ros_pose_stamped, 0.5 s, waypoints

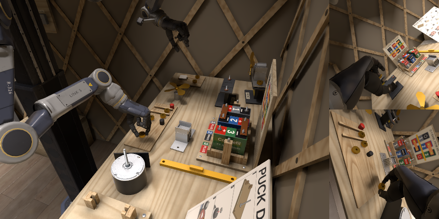R 324 -15 58, 17 -26 -95, 84 55 0, 9, tips 15 30 124, 15 63 125, 7 45 62, -11 43 56, -22 42 51. L 363 346 260, 48 -21 -85, -78 35 -52, 31, tips 15 -15 125, 15 -78 125, 6 -43 74, -10 -41 66, -22 -39 59. Base. Camera 642 -532 574, -32 75 -57, 93 36 -5
right_pose: {position: {x: 0.3239, y: -0.0152, z: 0.0580}, orientation: {x: 0.470, y: 0.869, z: -0.075, w: 0.136}}
right_gripper: {position: 0.0091}
right_thumb: {thumb_x: 0.0154, thumb_y: 0.0299, thumb_z: 0.1239}
right_index: {index_x: 0.0152, index_y: 0.0630, index_z: 0.1249}
right_middle: {middle_x: 0.0066, middle_y: 0.0449, middle_z: 0.0622}
right_ring: {ring_x: -0.0106, ring_y: 0.0434, ring_z: 0.0557}
right_little: {little_x: -0.0221, little_y: 0.0421, little_z: 0.0511}
left_pose: {position: {x: 0.3634, y: 0.3460, z: 0.2602}, orientation: {x: -0.525, y: 0.807, z: -0.227, w: 0.149}}
left_gripper: {position: 0.0306}
left_thumb: {thumb_x: 0.0152, thumb_y: -0.0151, thumb_z: 0.1246}
left_index: {index_x: 0.0150, index_y: -0.0782, index_z: 0.1255}
left_middle: {middle_x: 0.0061, middle_y: -0.0433, middle_z: 0.0742}
left_ring: {ring_x: -0.0098, ring_y: -0.0406, ring_z: 0.0656}
left_little: {little_x: -0.0216, little_y: -0.0387, little_z: 0.0594}
base: {forward: 0.0000, left: 0.0000, turn_left: 0.000}

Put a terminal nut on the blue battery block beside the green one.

right_pose: {position: {x: 0.4621, y: 0.0033, z: 0.1421}, orientation: {x: 0.280, y: 0.948, z: -0.039, w: 0.149}}
right_gripper: {position: 0.0000}
right_thumb: {thumb_x: 0.0171, thumb_y: 0.0510, thumb_z: 0.1167}
right_index: {index_x: 0.0187, index_y: 0.0419, index_z: 0.1170}
right_middle: {middle_x: 0.0065, middle_y: 0.0450, middle_z: 0.0621}
right_ring: {ring_x: -0.0108, ring_y: 0.0437, ring_z: 0.0553}
right_little: {little_x: -0.0216, little_y: 0.0421, little_z: 0.0512}
left_pose: {position: {x: 0.3635, y: 0.3452, z: 0.2605}, orientation: {x: -0.525, y: 0.807, z: -0.226, w: 0.149}}
left_gripper: {position: 0.0303}
left_thumb: {thumb_x: 0.0151, thumb_y: -0.0146, thumb_z: 0.1246}
left_index: {index_x: 0.0150, index_y: -0.0780, index_z: 0.1255}
left_middle: {middle_x: 0.0061, middle_y: -0.0438, middle_z: 0.0736}
left_ring: {ring_x: -0.0099, ring_y: -0.0407, ring_z: 0.0649}
left_little: {little_x: -0.0213, little_y: -0.0388, little_z: 0.0586}
base: {forward: 0.0011, left: 0.0017, turn_left: 0.000}
